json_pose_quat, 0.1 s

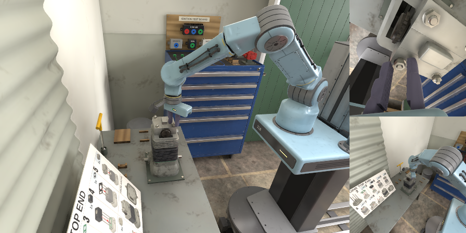R 609 -25 254, 0 0 -100, 69 -73 0, 21. Camera 746 663 691, -18 -84 -51, -98 18 5
{"arm": {"position": [0.609, -0.025, 0.254], "rotation": [0.001, 0.929, 0.369, 0.002], "gripper": 0.021}}

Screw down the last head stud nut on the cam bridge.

{"arm": {"position": [0.611, -0.021, 0.254], "rotation": [-0.001, 0.819, 0.574, 0.000]}}
